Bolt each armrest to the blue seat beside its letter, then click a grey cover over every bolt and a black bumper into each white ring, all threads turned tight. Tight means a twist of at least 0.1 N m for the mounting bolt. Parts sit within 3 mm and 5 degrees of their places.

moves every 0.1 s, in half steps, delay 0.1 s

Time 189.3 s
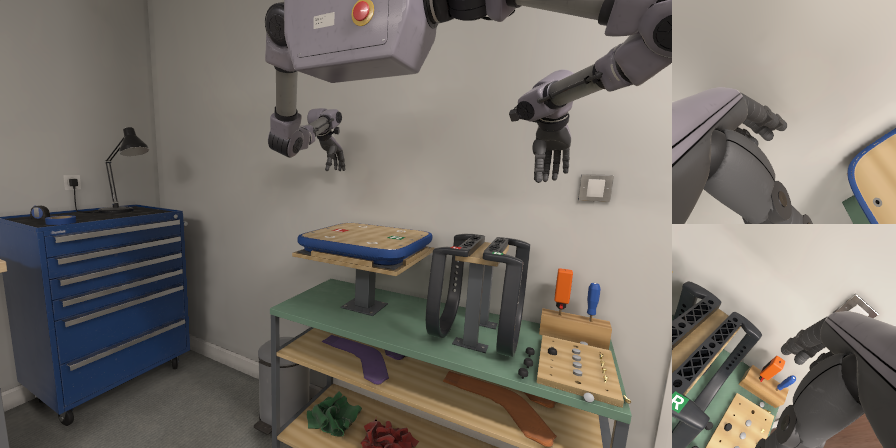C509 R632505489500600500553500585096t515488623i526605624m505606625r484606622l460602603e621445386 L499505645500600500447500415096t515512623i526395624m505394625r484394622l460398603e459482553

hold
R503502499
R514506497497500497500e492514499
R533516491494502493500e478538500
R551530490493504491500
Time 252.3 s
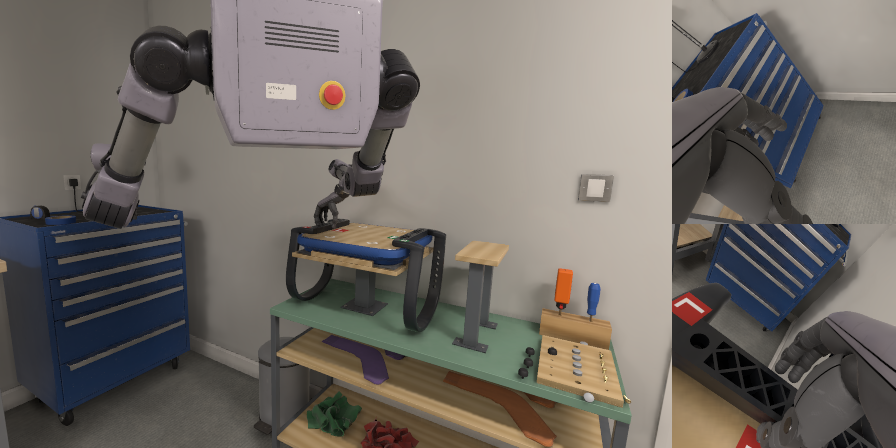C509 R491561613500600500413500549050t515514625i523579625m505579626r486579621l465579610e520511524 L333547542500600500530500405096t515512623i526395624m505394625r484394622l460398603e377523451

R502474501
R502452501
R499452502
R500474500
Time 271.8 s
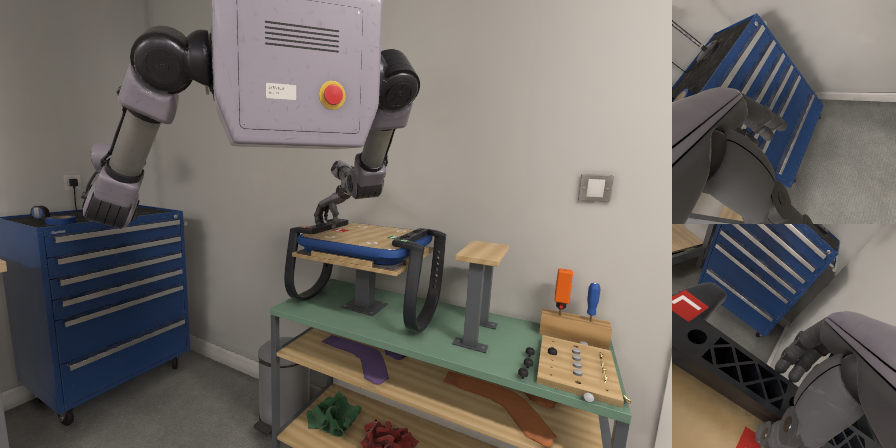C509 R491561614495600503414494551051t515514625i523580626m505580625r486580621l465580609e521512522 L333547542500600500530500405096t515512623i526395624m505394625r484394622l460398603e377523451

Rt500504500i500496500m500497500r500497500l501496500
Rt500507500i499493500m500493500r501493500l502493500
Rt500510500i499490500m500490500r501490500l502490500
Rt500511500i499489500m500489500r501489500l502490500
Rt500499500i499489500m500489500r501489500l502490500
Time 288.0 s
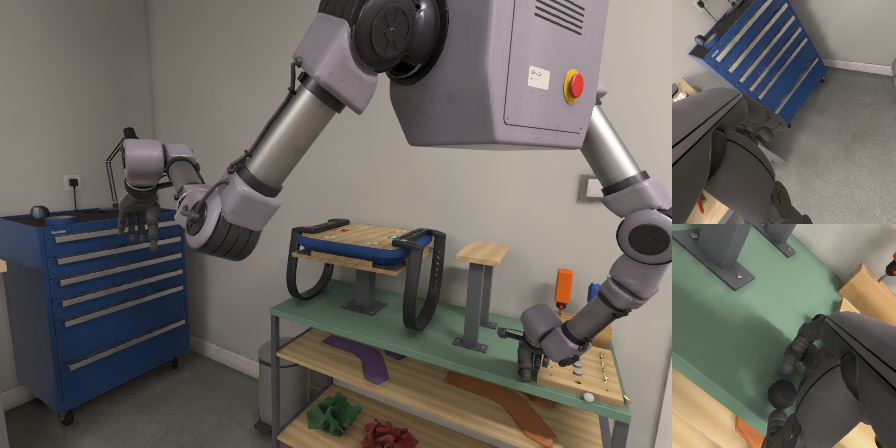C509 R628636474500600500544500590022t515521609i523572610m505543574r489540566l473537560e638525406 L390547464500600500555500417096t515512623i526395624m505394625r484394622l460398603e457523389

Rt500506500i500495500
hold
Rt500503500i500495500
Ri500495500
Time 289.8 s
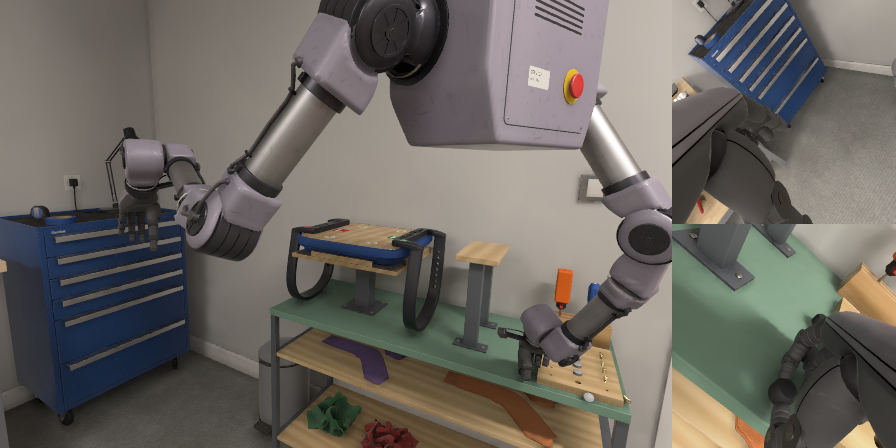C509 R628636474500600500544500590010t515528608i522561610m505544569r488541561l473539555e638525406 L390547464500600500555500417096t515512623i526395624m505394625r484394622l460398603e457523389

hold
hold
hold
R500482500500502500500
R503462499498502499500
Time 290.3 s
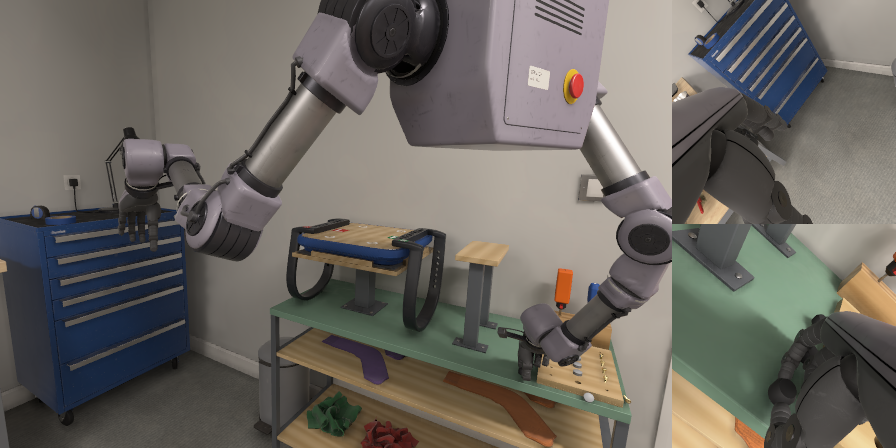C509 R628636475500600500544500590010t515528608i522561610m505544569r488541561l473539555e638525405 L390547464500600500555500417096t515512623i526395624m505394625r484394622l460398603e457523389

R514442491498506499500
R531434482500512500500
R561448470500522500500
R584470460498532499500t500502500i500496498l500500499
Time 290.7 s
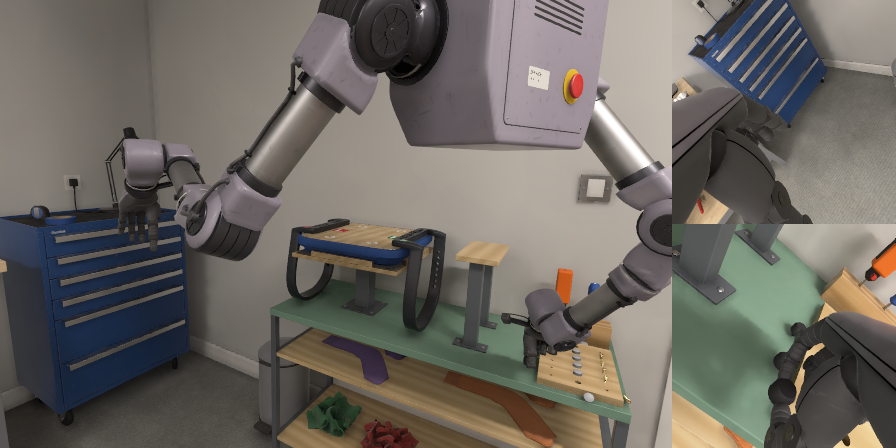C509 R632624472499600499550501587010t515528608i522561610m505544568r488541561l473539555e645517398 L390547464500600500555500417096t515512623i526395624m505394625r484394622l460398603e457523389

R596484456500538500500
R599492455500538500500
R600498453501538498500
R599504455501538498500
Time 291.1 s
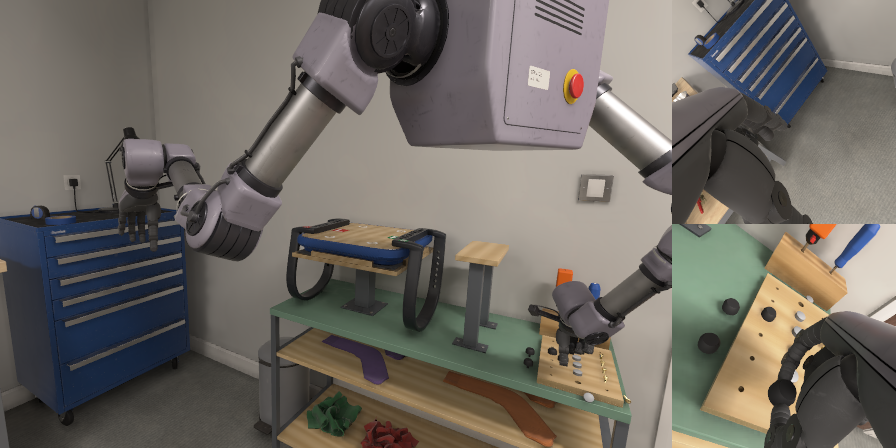C509 R653621463499600499571502571010t515527609i522561609m505544568r488541561l473539555e654509398 L390547464500600500555500417096t515512623i526395624m505394625r484394622l460398603e457523389

R595514455501536498500
R582524461501532498500
R551534475501520498500
R518540492
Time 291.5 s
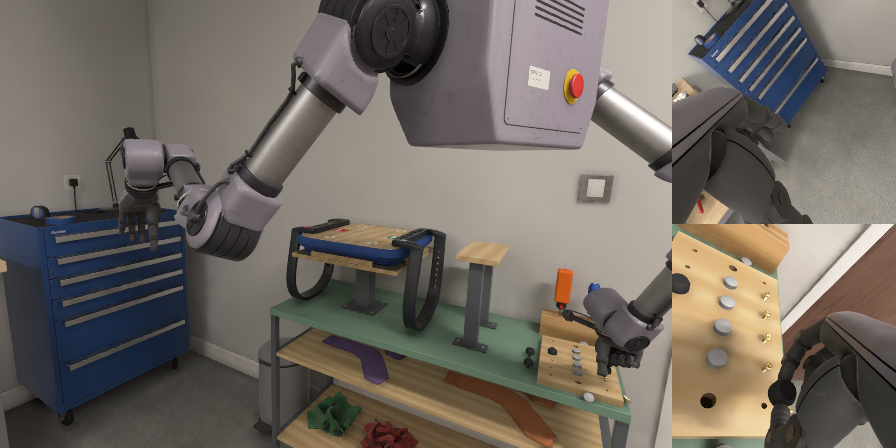C509 R671624454500600500586500551010t515527609i522561609m505544568r488541561l473539554e657508400 L390547464500600500555500417096t515512623i526395624m505394625r484394622l460398603e457523389

R500530500500502500500
hold
hold
hold
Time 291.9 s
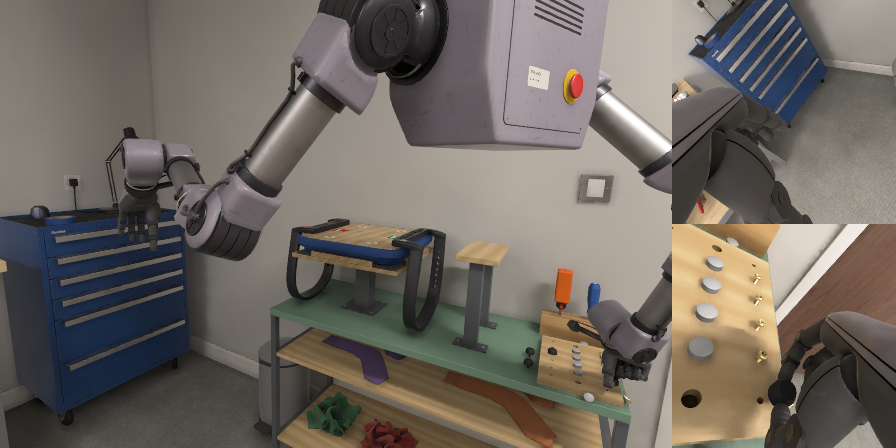C509 R672629454500600500587500549010t515527609i522561609m505544568r488541561l473539554e655511402 L390546464500600500555500417096t515512623i526395624m505394625r484394622l460398603e457523389

hold
R494506504508500490500
R488512508515500482500
R484516507515500484500
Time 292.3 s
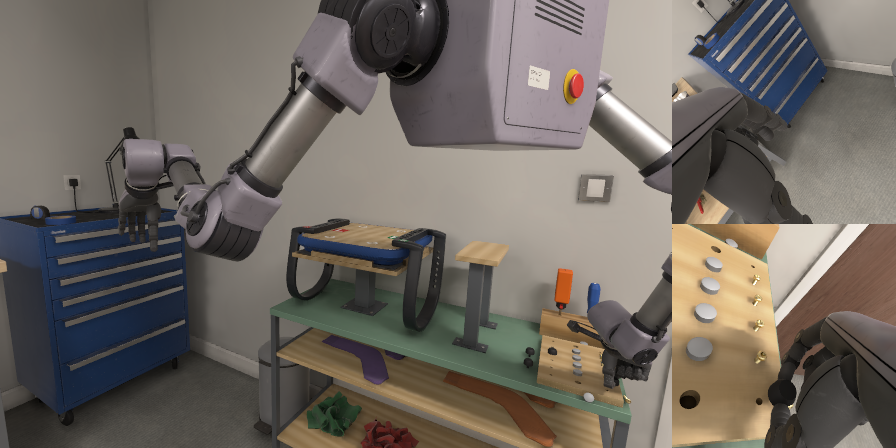C509 R672630455504600504587495549010t515527609i522561609m505544568r488541561l473539554e652514402 L390547464500600500555500417096t515512623i526395624m505394625r484394622l460398603e457523389

R492516503
R499516502
R502516501i500498499
R500510500500500500500t500501500i500499500
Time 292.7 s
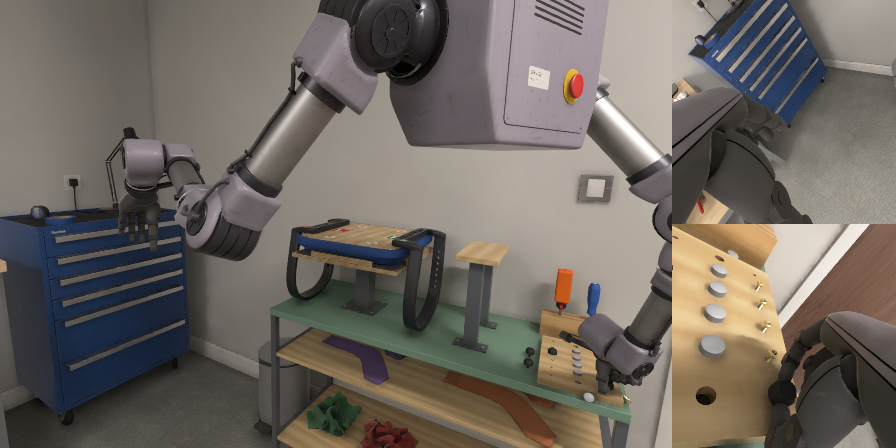C509 R670633455509599509586488549010t515527609i522561609m505544568r488541561l473539554e648518403 L390547464500600500555500417096t515512623i526395624m505394625r484394622l460398603e457523389

R500504500t500499500i500501500
hold
Ri500501500
Rt500498501
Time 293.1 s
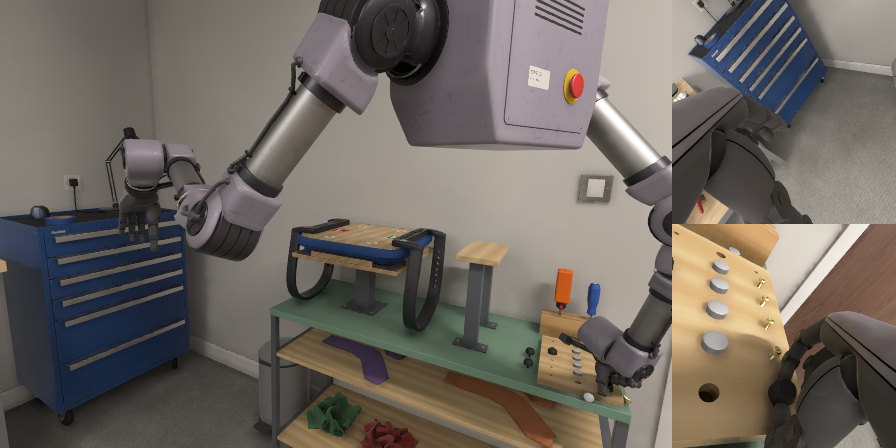C509 R671634455509599508586488549011t515527608i522562610m505544568r488541561l473539554e648518404 L390547464500600500555500417096t515512623i526395624m505394625r484394622l460398603e457523389

Rt500495501i500503500
Rt500491501i501509499m500500502r500500502l500500501
Rt500491501m500500504r500499503l500499503
Rt500492501i500505500m500500504r500499504l500499504
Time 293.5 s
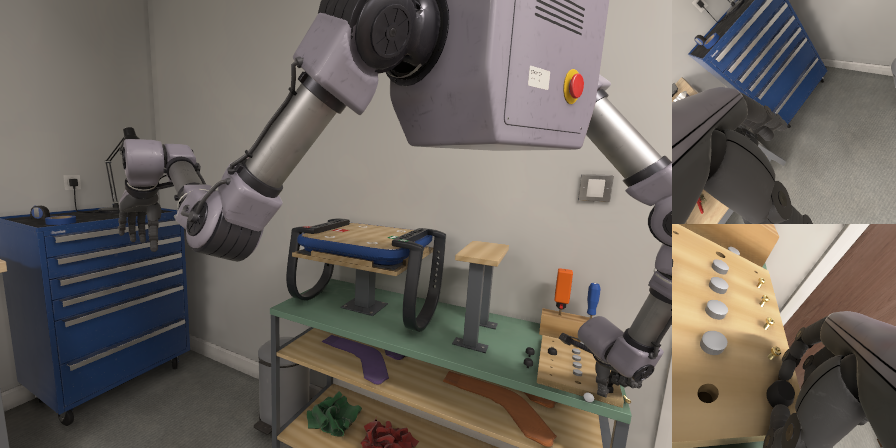C509 R671634456509599508586488549018t515523608i523568609m505543570r489541562l473539555e648518404 L390547464500600500555500417096t515512623i526395624m505394625r484394622l460398603e457523389

Rm500500503
Rm500500502r500500502l500500502
hold
hold
R498486499t500497502i500501500
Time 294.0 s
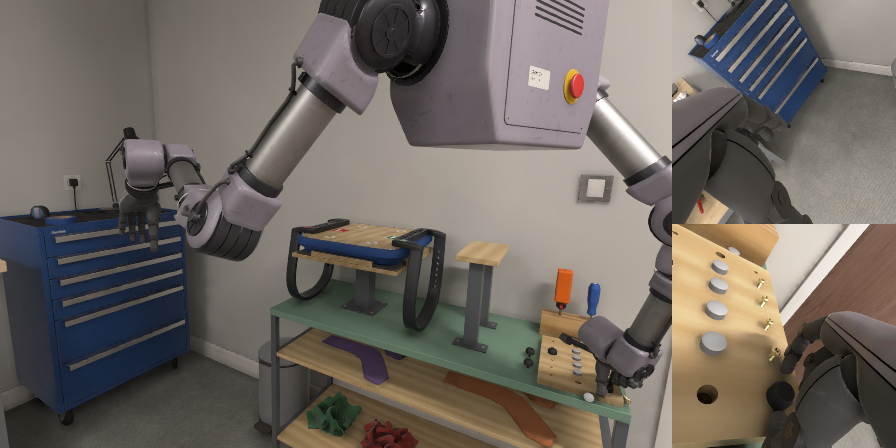C509 R671634456509599508586488549023t515519608i523571610m505543574r489540566l473538559e648518404 L390547464500600500555500417096t515512623i526395624m505394625r484394622l460398603e457523389

R495470502
R483456517t500502500
R463452535500498500500t500504499
R441458552499498504500
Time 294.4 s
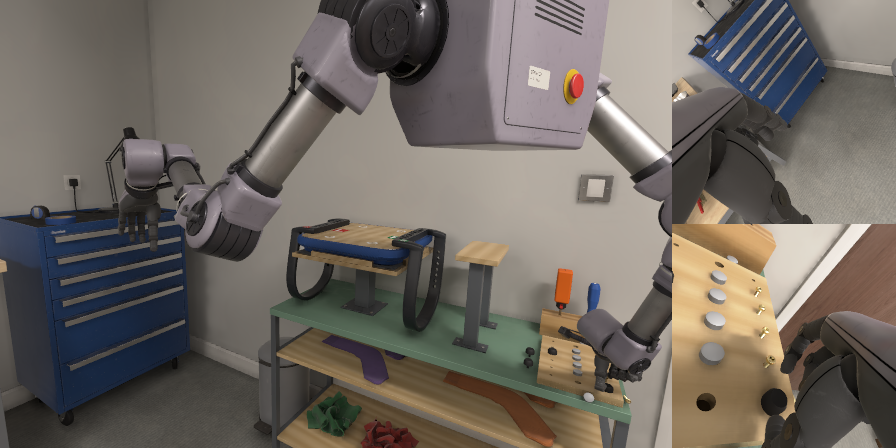C509 R668627458509599508586488549025t515518609i523572610m505543574r489540566l473538559e651514400 L390547464500600500555500417096t515512623i526395624m505394625r484394622l460398603e457523389

R430470559498500506500
R425482566498500506500
R422494569496500505500
R422506569493500506500
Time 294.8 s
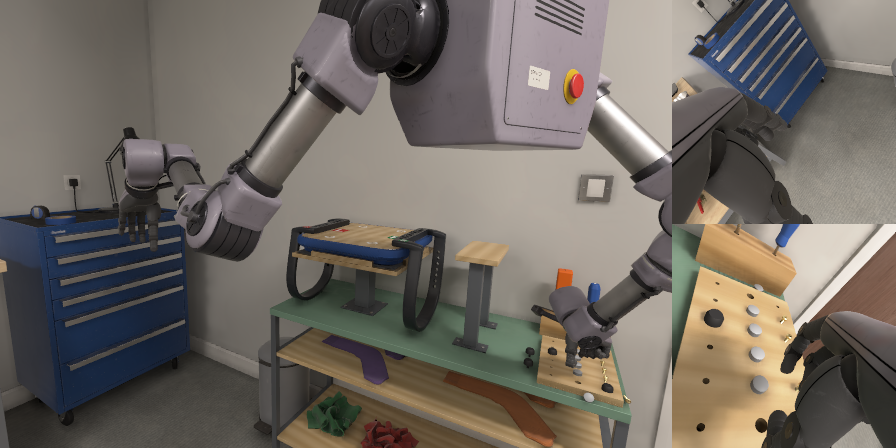C509 R653621470506600507586492550022t515521608i523572610m505543574r489540566l473538559e647518402 L390547464500600500555500417096t515512623i526395624m505394625r484394622l460398603e457523389

R421514566493500506500
R427522562493500506500
R437528553493502506500
R461534534
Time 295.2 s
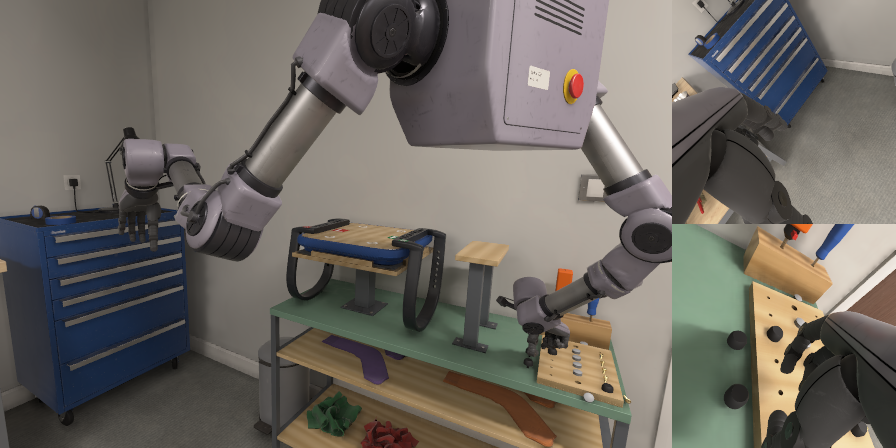C509 R637625483501600502587498550022t515521608i523572610m505543574r489540566l473538559e636528411 L390546464500600500555500417096t515512623i526395624m505394625r484394622l460398603e457523389

R483536515
R498524499
R501510498
hold
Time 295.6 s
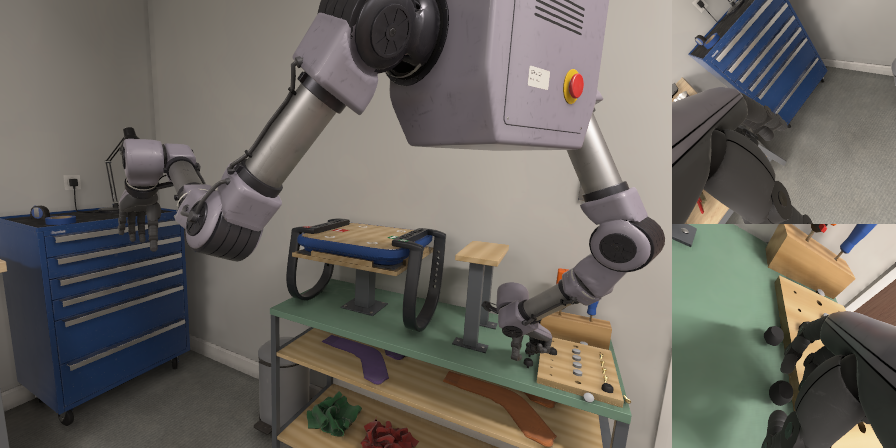C509 R633631486500600501587499550022t515521608i523572610m505543574r489540566l473538559e632531414 L390547464500600500555500417096t515512623i526395624m505394625r484394622l460398603e457523389

hold
R510504502
R519508501
R523514500
R520520499497500501500
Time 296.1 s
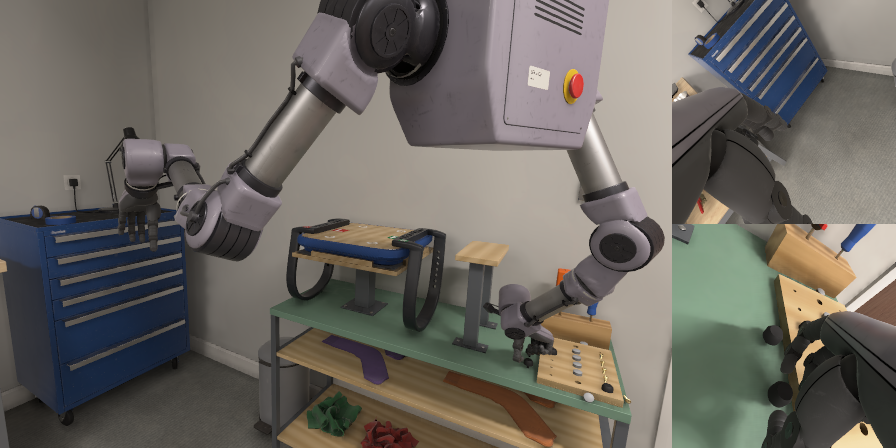C509 R636632487500600501587499550022t515521608i523572610m505543574r489540566l473538559e633531415 L390547464500600500555500417096t515512623i526395624m505394625r484394622l460398603e457523389

R511520500
R504516501
R502510501
hold
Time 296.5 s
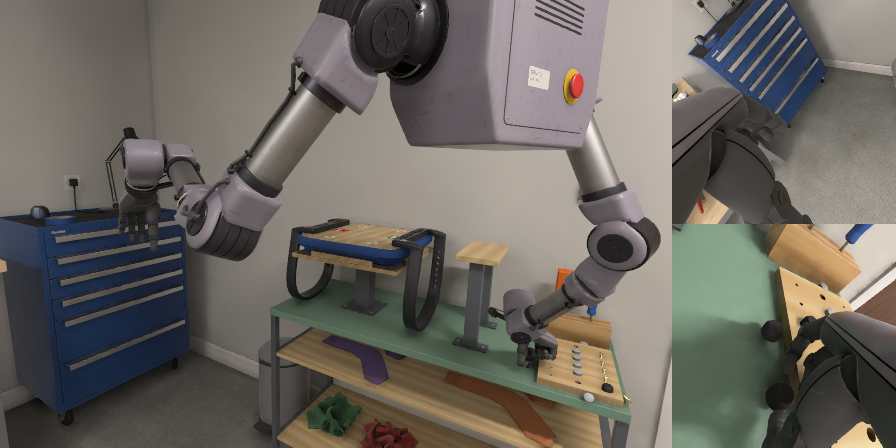C509 R638636486500600499587500550022t515521608i523572610m505543574r489540566l473538559e633532417 L390546464500600500555500417096t515512623i526395624m505394625r484394622l460398603e457523389

R500500500
Rt500501500i500498500
Rt500504500i499495500
Rt500504500
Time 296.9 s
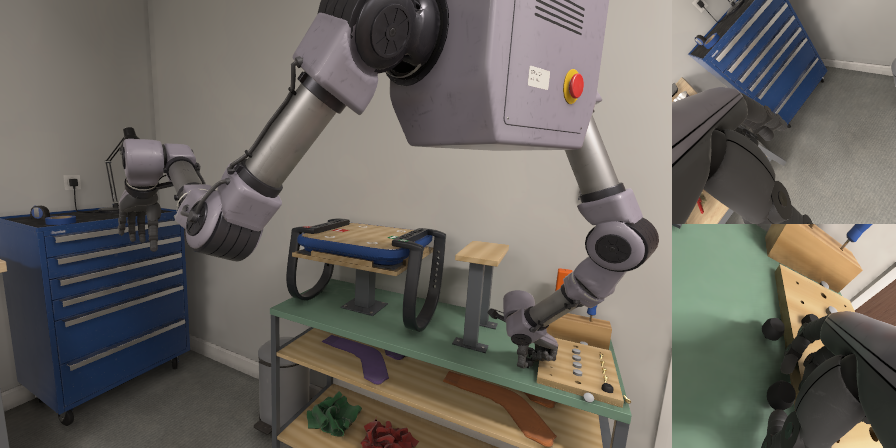C509 R638636486500600500587500550020t515522608i523570610m505543574r489540566l473538559e633532417 L390547464500600500555500417096t515512623i526395624m505394625r484394622l460398603e457523389

Rt500504500i499495500
Ri499495500
Ri499495500
Rt500502500i500495500
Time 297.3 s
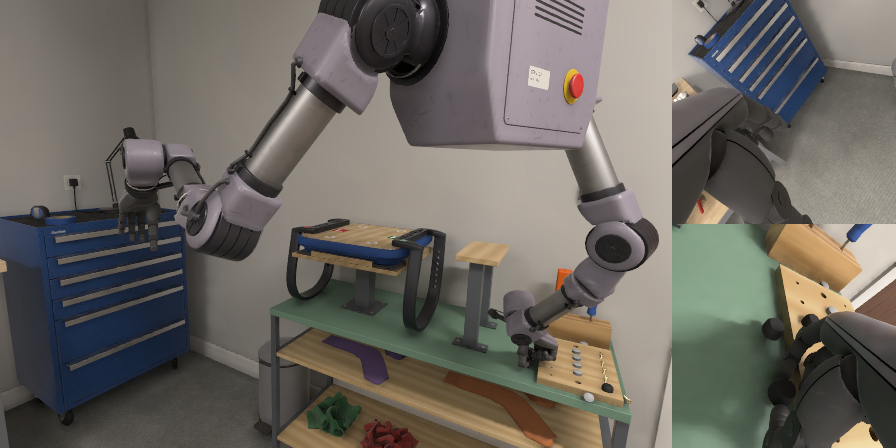C509 R638636486500600500587500550013t515526608i522563610m505543574r489540566l473538559e633532417 L390547464500600500555500417096t515512623i526395624m505394625r484394622l460398603e457523389

Rt500503500i500495500
Rt500499500i500499500
Rt501501499i500498499m500500499r500500499l500500499
Rm500500497r500500497l500500498
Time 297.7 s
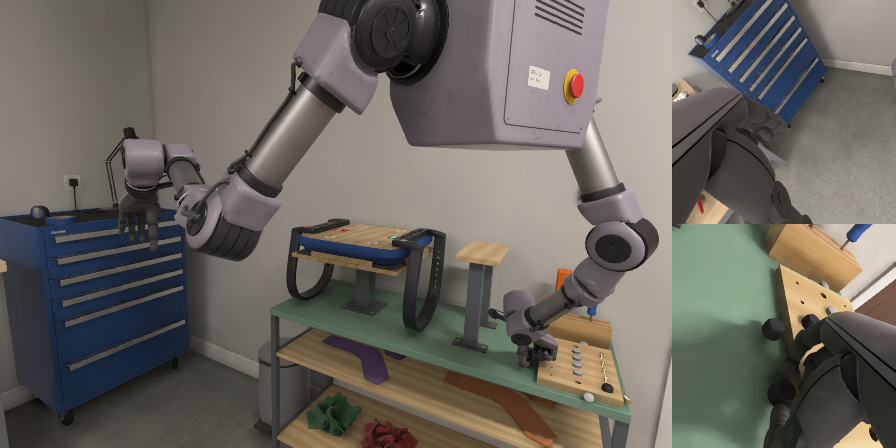C509 R638636486500600500587500550012t515525609i522561610m505543574r489540566l473538559e633532417 L390547464500600500555500417096t515512623i526395624m505394625r484394622l460398603e457523389

Rt501504499i500497499l500500497
Rt500503499m500500497r500500497
Rm500500497r500501498l500501498
Rr500501498
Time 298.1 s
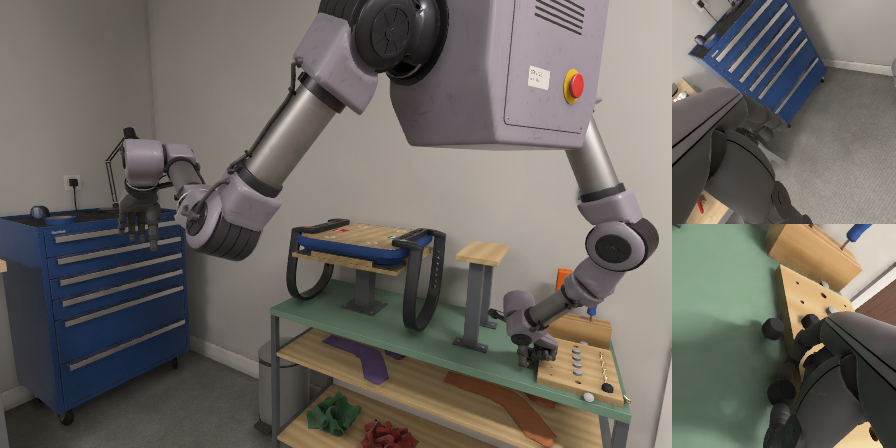C509 R638636486500600500587500550011t515527608i522561610m505544570r489541562l473538556e633532417 L390547464500600500555500417096t515512623i526395624m505394625r484394622l460398603e457523389

R500498500
R500486500
R501468498
R505450493
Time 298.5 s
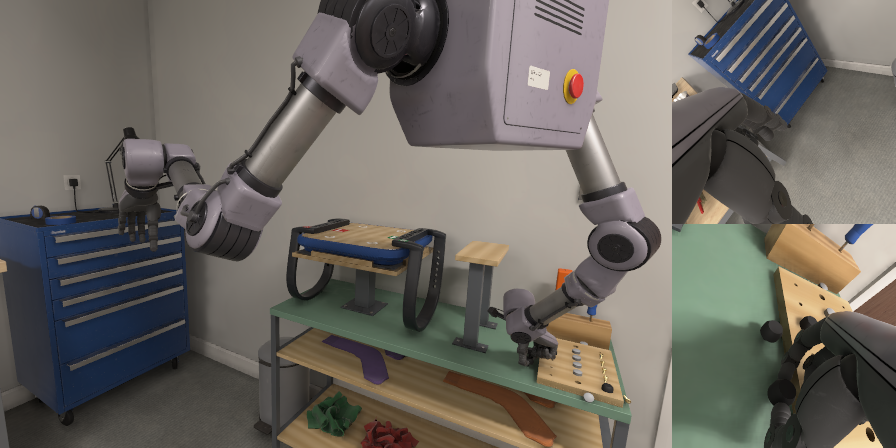C509 R638633486500600500587500550010t515527608i522561610m505543569r488541561l473539555e634531416 L390546464500600500555500417096t515512623i526395624m505394625r484394622l460398603e457523389

R511440483
R522452455
R532472429
R535498419
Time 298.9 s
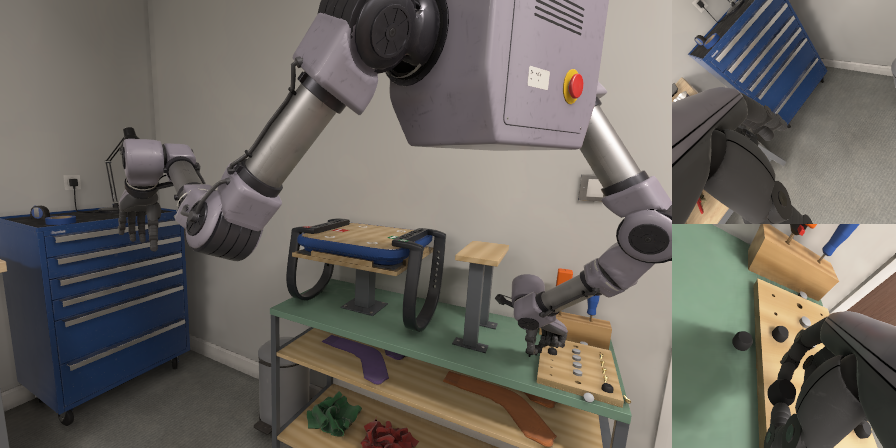C509 R642623478500600499587500550010t515527608i522561610m505543569r488541561l473539555e642523406 L390547464500600500555500417096t515512623i526395624m505394625r484394622l460398603e457523389

R531516431
R518530458
R506534485
R500524500
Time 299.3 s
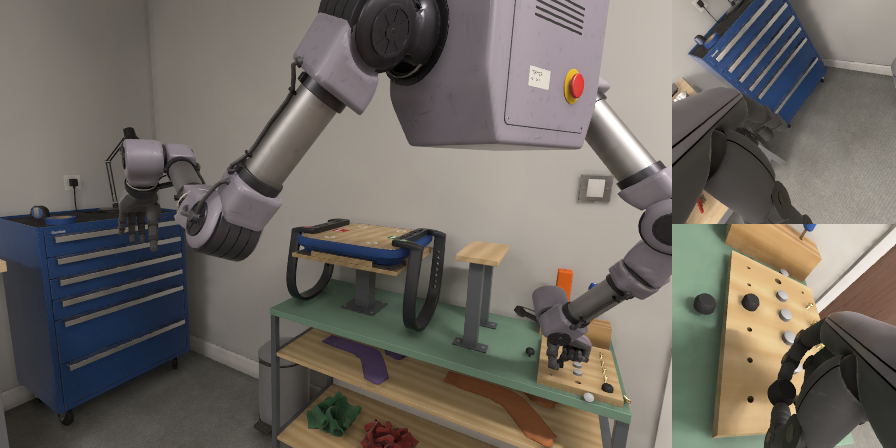C509 R647628468500600500587500550010t515527608i522561610m505543569r488541561l473539555e642521403 L390547464500600500555500417096t515512623i526395624m505394625r484394622l460398603e457523389

hold
hold
hold
hold
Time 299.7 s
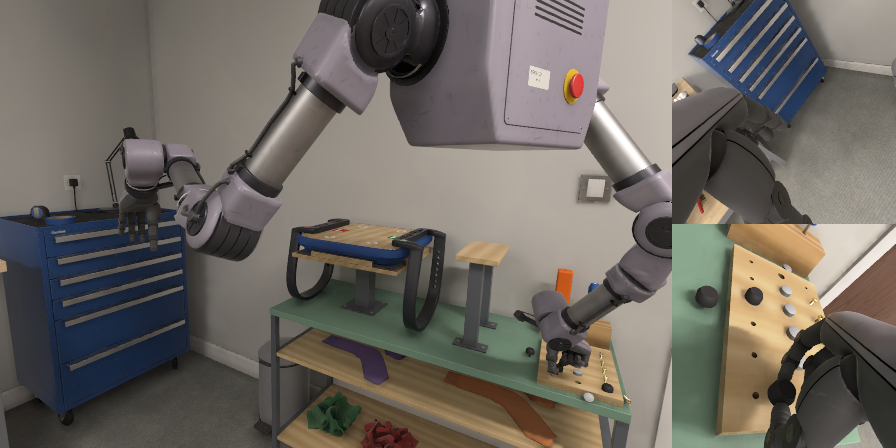C509 R647629468500600500587500550010t515527608i522561610m505543569r488541561l473539555e642522403 L390547464500600500555500417096t515512623i526395624m505394625r484394622l460398603e457523389

R495502507507500492500i500496498
R491504512515500484500
R487508512515500482500
R487510510513500484500
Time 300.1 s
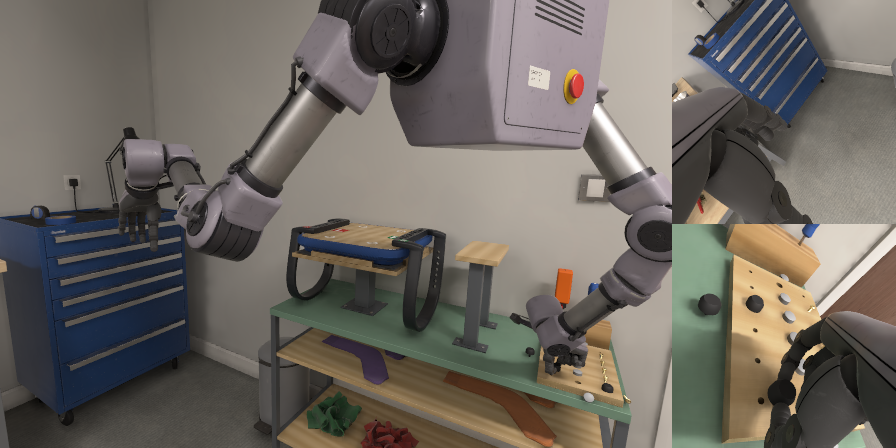C509 R646630470508599507586489549010t515527608i522561610m505543569r488541561l473539555e637525404 L390546464500600500555500417096t515512623i526395624m505394625r484394622l460398603e457523389

R495512509508498490500
R499514504
R502514501
R501512498i500497499
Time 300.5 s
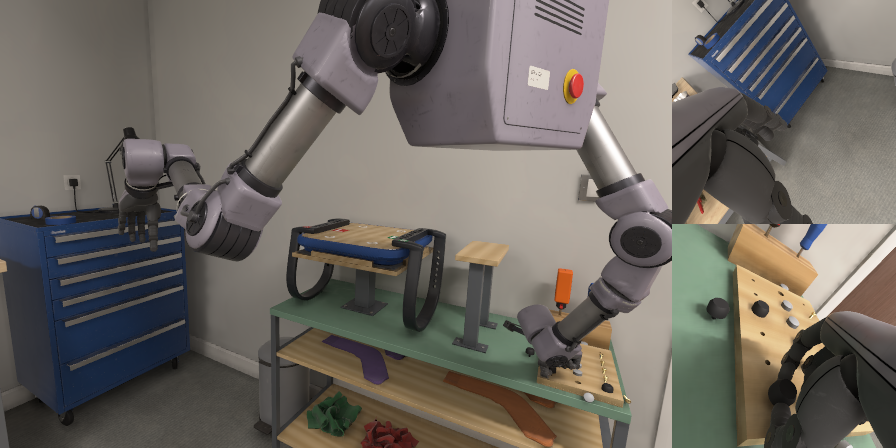C509 R645633471513599511585484549010t515527608i522561610m505543569r488541561l473539555e634527406 L390547464500600500555500417096t515512623i526395624m505394625r484394622l460398603e457523389

R500508500t500501500i500499500
Rt500499500i500501500
hold
Rt500498500i500501499
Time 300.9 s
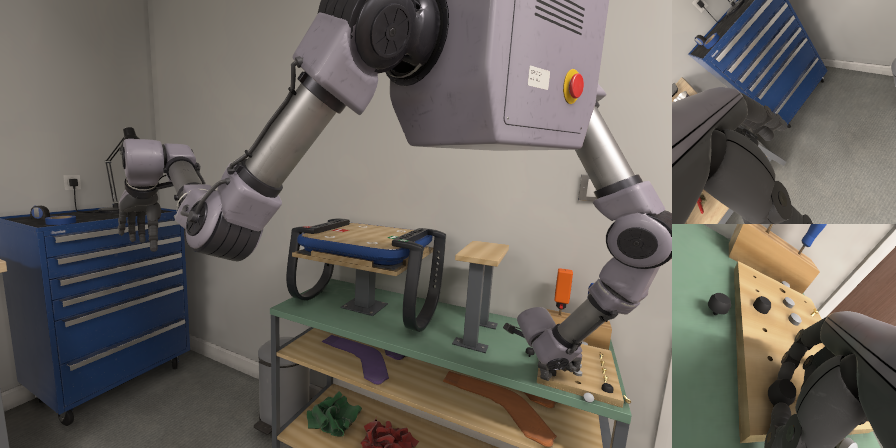C509 R645634471513599511585484549011t515527608i522562610m505543569r488541561l473539555e634528406 L390547464500600500555500417096t515512623i526395624m505394625r484394622l460398603e457523389

Rt500498500
Rt500496501i500503500
Rt501492502i501508500m500500502r500500502l500500501
Rt501492501m500500504r500499503l500499503
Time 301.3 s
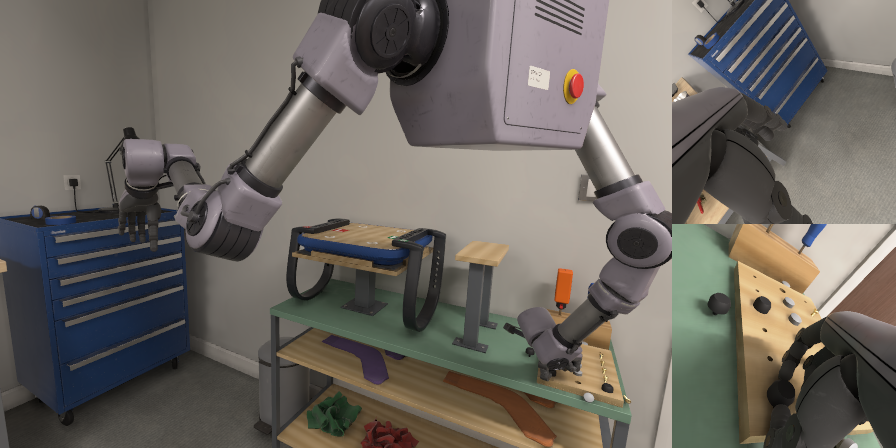C509 R645634471513599511585484549016t515524608i523566610m505543569r488541561l473539555e634527406 L390547464500600500555500417096t515512623i526395624m505394625r484394622l460398603e457523389

Rt501493501m500500504r500499504
Rt500494501m500500503r500499503l500499503
Rt500496501m500500502
Rr500500501
hold
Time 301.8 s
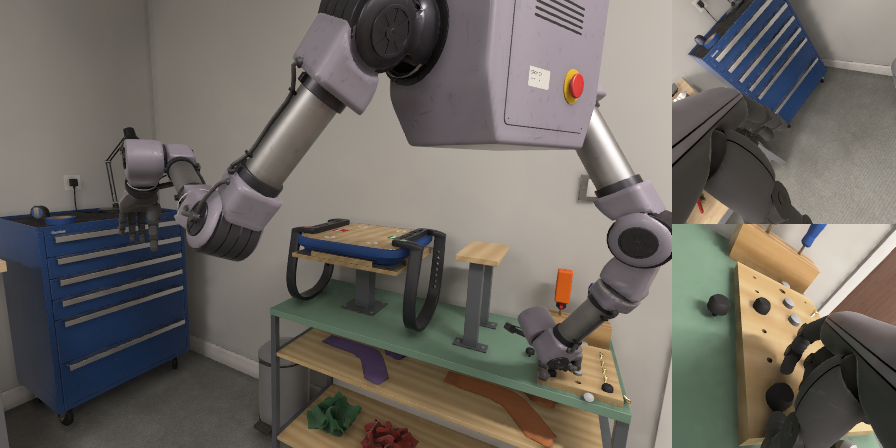C509 R645634472512599511585484549023t516519608i523571610m505543574r489540566l473537559e634527406 L390547464500600500555500417096t515512623i526395624m505394625r484394622l460398603e457523389

hold
R498486499500502500500t499500501
R497470503t499501500i500501500
R499460532497498503500t500503500
R499462564495494507500t500502500
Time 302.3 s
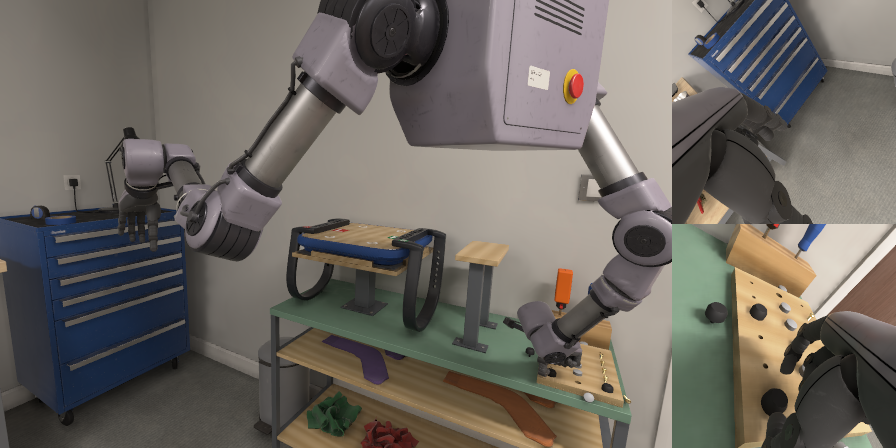C509 R645629474511599510586485549023t515520608i523571610m505543574r489540566l473537559e637526405 L390547464500600500555500417096t515512623i526395624m505394625r484394622l460398603e457523389

R496472593492492510500
R495486601489490511500
R495502601489490511500
R496512593490490509500
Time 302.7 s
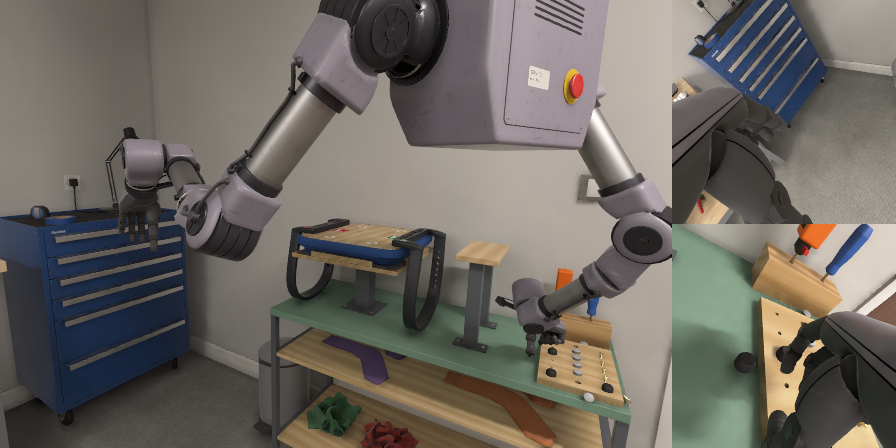C509 R643625494503600503583496556022t515521609i523572610m505543574r489540566l473537559e641528417 L390547464500600500555500417096t515512623i526395624m505394625r484394622l460398603e457523389

R497526559493494506500
R500534523
R500526500
hold
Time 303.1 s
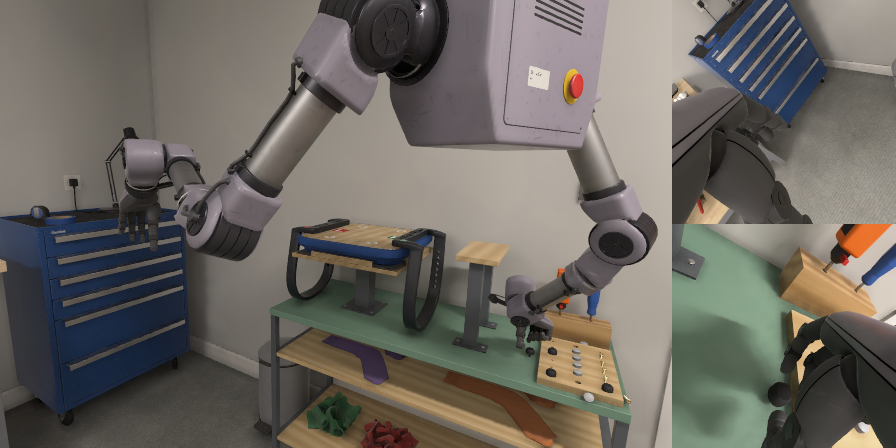C509 R643631501500600500581500558022t515521609i523572610m505543574r489540566l473537559e638531425 L390546464500600500555500417096t515512623i526395624m505394625r484394622l460398603e457523389

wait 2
R500500500
hold
R502502501
R515510501
